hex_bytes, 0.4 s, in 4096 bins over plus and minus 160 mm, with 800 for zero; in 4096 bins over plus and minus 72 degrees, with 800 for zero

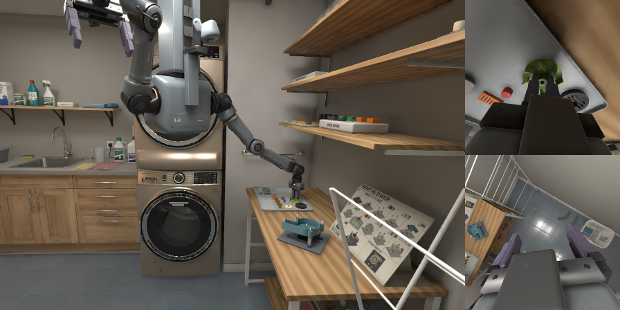R -284 -130 562, 30 90 -31, -72 0 -69, 94. L 455 603 1577, 0 100 0, 61 0 -79, 17. Base. Camera 1515, 1 19 98, 100 -3 0

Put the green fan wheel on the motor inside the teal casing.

8008008008008008000008008027C3800800800FFF800800800
